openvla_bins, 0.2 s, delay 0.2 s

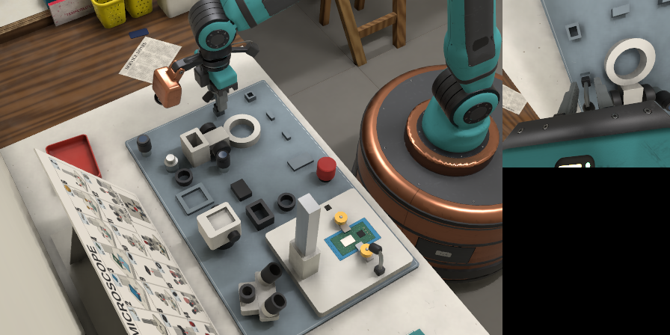R -75 -153 1520, 1 59 80, 51 69 -52, 30. Camera 1183, -2 -59 -80

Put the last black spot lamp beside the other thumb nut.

128 130 130 128 128 128 60
